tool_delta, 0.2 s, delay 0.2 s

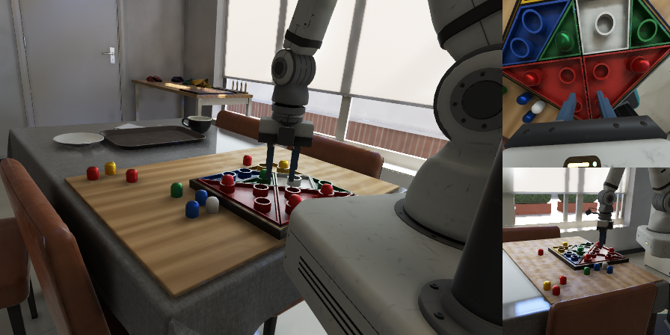R 85 230 661, 0 100 1, 100 0 -7, 39. Camera 321, 3 32 95, 100 -9 0

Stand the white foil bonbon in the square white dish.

R464404500500500503500
